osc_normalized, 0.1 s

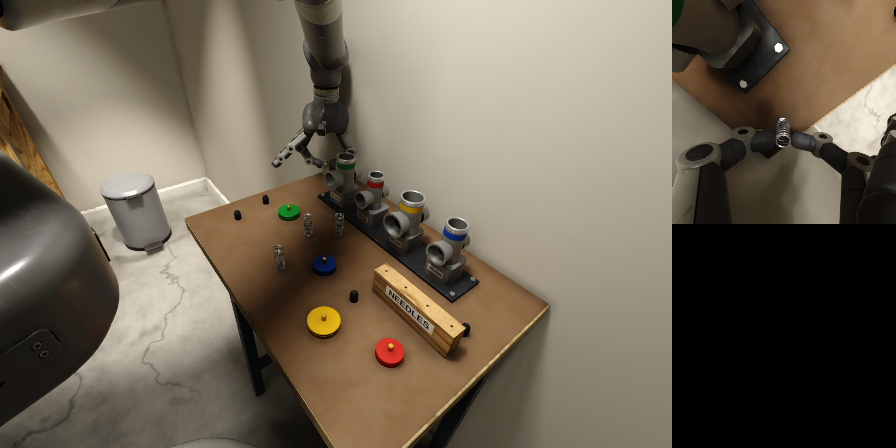R 757 200 37, 0 0 -100, -47 88 0, 16, tips 0 -22 159, 30 125 157, 0 17 161, -30 122 159. Camera 118 -279 458, 65 45 -61, 58 -81 3

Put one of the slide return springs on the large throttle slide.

[0.000, 0.000, 0.000, 0.000, 0.000, 0.000, 1.00, 0.000, 0.013, -0.005, 0.000, -0.031, 0.025, 0.000, -0.020, -0.011, 0.000, -0.025, 0.019]
